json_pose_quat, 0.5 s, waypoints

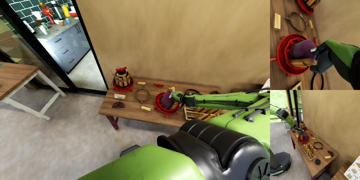R 336 -505 208, -3 -43 -90, 100 7 -7, 26, tips 15 27 124, 24 67 125, 6 67 125, -10 41 66. Base. Head -23 53. Camera 119 -30 860, 56 -24 -80, -39 -92 0
{"arm": {"position": [0.336, -0.505, 0.208], "rotation": [0.138, 0.660, 0.717, -0.174], "gripper": 0.026, "thumb": [0.015, 0.027, 0.124], "index": [0.024, 0.067, 0.125], "middle": [0.006, 0.067, 0.125], "ring": [-0.010, 0.041, 0.066]}, "base": [0.000, 0.000, 0.000], "head": [-0.400, 0.919]}

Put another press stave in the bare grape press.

{"arm": {"position": [0.335, -0.505, 0.217], "rotation": [0.140, 0.660, 0.717, -0.174], "gripper": 0.025, "thumb": [0.015, 0.026, 0.124], "middle": [0.006, 0.068, 0.125]}, "head": [-0.399, 0.920]}
